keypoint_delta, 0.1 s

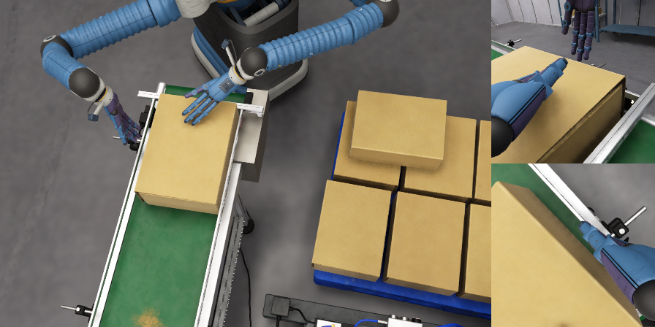R -443 1427 722, 89 41 -19, -42 91 1, 31, tips 62 120 83, 27 161 111, 4 172 118, -19 162 112. L -283 1525 886, -50 81 31, 60 6 80, 31, tips 62 -120 84, 27 -161 111, 4 -172 118, -18 -164 111. Camera 2343, -9 92 37, 100 10 0

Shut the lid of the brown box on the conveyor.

R500500500498505500502497500t500500500i501500499m500499500r500500500 L499509499504500505498500498t500500500i500501501m500500500r498503502
